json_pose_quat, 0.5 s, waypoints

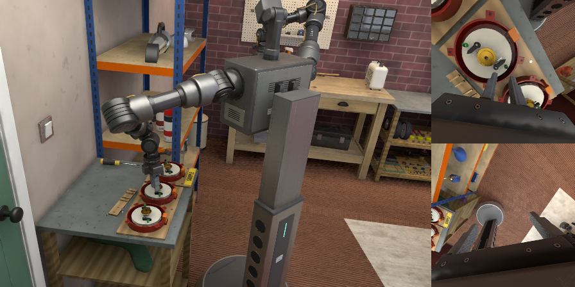R 411 -342 452, 0 0 -100, 0 -100 0, 110. L 216 440 95, -7 -6 -100, -99 12 6, 25. Base. Camera -910 1109 949, 67 -60 -44, -63 -77 7
{"right": {"position": [0.411, -0.342, 0.452], "rotation": [0.000, -1.000, 0.000, 0.000], "gripper": 0.110}, "left": {"position": [0.216, 0.440, 0.095], "rotation": [0.046, 0.665, -0.746, 0.002], "gripper": 0.025}, "base": [0.000, 0.000, 0.000]}

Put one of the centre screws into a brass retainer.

{"right": {"position": [0.411, -0.343, 0.452]}, "left": {"position": [0.233, 0.538, 0.087], "rotation": [0.014, 0.897, -0.442, -0.002]}, "base": [0.000, 0.000, 0.001]}
